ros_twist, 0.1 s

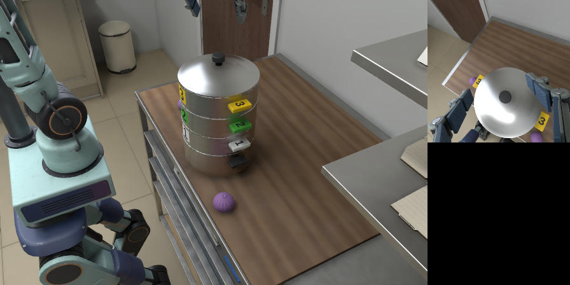R 430 -20 458, 43 40 -81, 69 -73 0, 100. Base. Camera 71 -755 789, 32 68 -67, 90 -43 -1

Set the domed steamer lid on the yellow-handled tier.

finished: true
